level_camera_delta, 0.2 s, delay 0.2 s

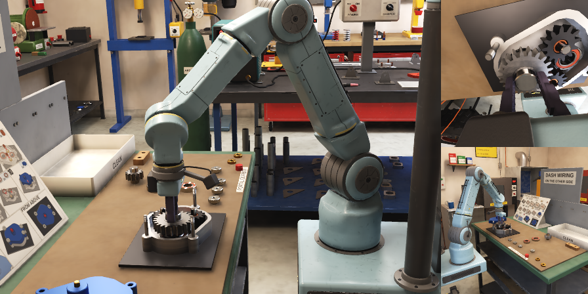R -118 472 1038, -1 100 -1, 7 1 100, 34. Base. Camera 563, -1 30 95, 100 3 0

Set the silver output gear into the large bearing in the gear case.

R501506500501500500467 B500500500
